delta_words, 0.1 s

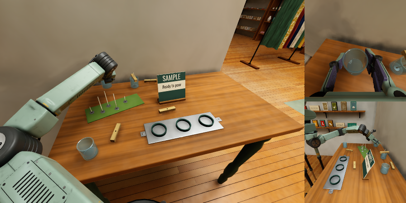R -270 348 635, -36 64 68, 88 0 47, 54. Base. Camera 1289, 0 63 78, 100 0 0

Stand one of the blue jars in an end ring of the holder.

R right 48 up 3 near 25 ccw 2 close 5 B500500500
